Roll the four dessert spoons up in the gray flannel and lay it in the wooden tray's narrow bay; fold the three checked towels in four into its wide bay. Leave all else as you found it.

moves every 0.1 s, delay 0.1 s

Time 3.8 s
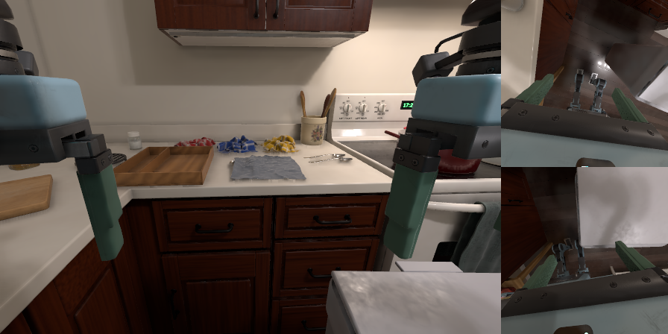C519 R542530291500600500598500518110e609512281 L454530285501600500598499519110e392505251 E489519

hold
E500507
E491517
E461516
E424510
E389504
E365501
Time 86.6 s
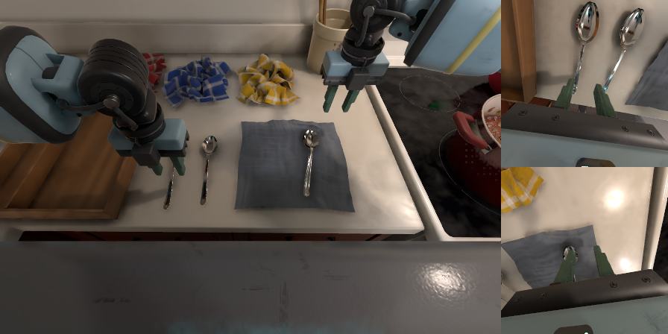C557 R548592352500600500600500501035e603537298 L455597312500600500600500500037e382544290 E500557

B500473500
B500478500
B500485500
B500493500
hold
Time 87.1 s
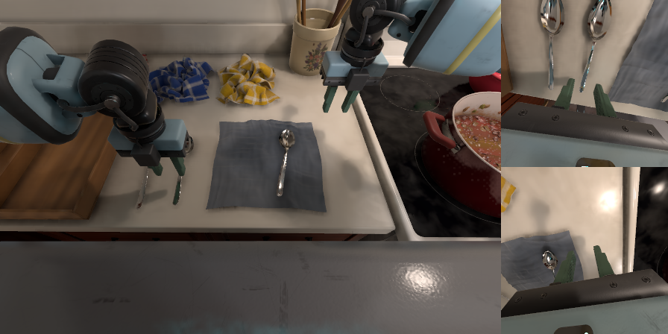C557 R548592352500600500600500501035e602537298 L455598312500600500600500500037e381544290 E500557

hold
hold
hold
hold
hold
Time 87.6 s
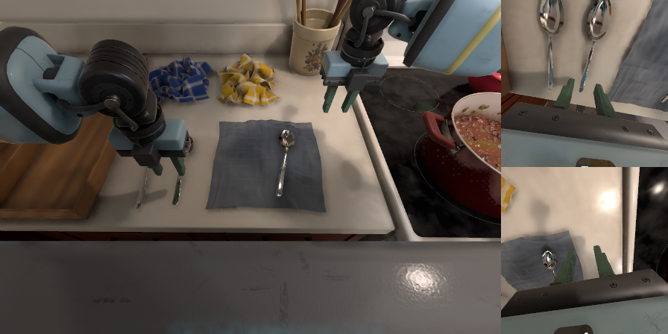C557 R548592352500600500600500501035e603537298 L455598312500600500600500500037e382544290 E500557

hold
L500506500
L500513500
L500520500
L500524500
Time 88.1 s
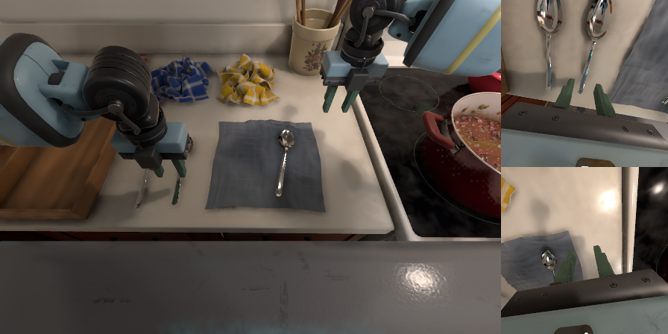C557 R548592352500600500600500501035e603537298 L455602312500600500600500500037e382546290 E500557

L500521500
L501515500
L501508500
hold
hold
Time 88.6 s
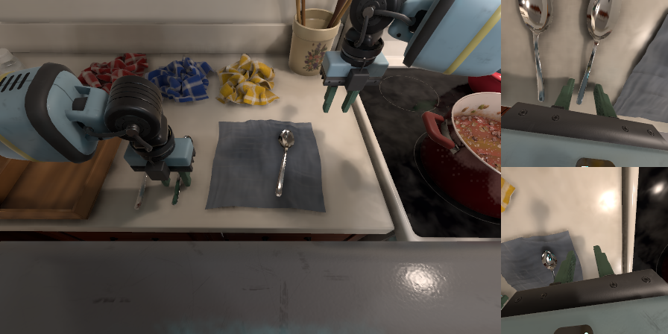C557 R548592352500600500600500501035e603537298 L455610311500600500600500500037e382550290 E500557

hold
L500500500
L500501500
L500502500
L500503500
L500503500
L500502500
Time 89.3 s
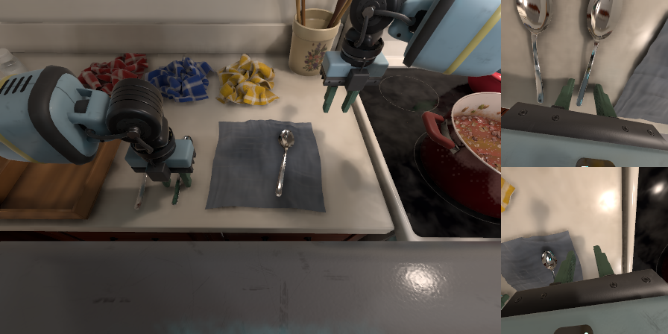C557 R548592352500600500600500501035e603537298 L455611312500600500600500500037e382551290 E500557

L500502500
L500502500
L500502500
L500502500
L500503500
